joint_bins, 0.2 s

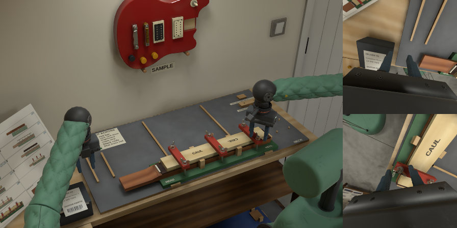R joints 112 52 -94 128 -72 92 -51, 576 -167 109, 0 0 -100, 80 60 0, 46. L joints 108 73 -90 107 100 -104 34, 677 508 133, 0 0 -100, -1 -100 0, 38. Torso joints 486. Base. Camera -478 721 1150, 74 -35 -57, -44 -90 -1

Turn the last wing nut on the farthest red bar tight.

128 128 128 128 128 128 128 14 128 128 128 128 128 128 128 88 128 128 128 128
